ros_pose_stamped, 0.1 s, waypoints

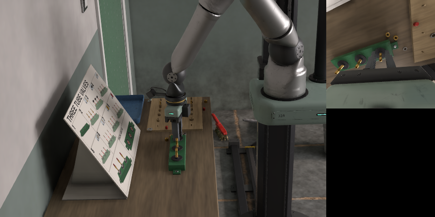R 210 -376 39, 0 0 -100, -97 24 0, 25. Base. Camera 1824 -294 893, -90 -7 -42, -5 100 -6
pose: {position: {x: 0.2105, y: -0.3763, z: 0.0393}, orientation: {x: -0.616, y: 0.788, z: 0.000, w: 0.000}}
gripper: {position: 0.0252}
base: {forward: 0.0000, left: 0.0000, turn_left: 0.000}

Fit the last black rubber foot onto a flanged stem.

pose: {position: {x: 0.2059, y: -0.3813, z: 0.0822}, orientation: {x: -0.616, y: 0.788, z: -0.004, w: -0.005}}
base: {forward: -0.0003, left: 0.0000, turn_left: 0.000}
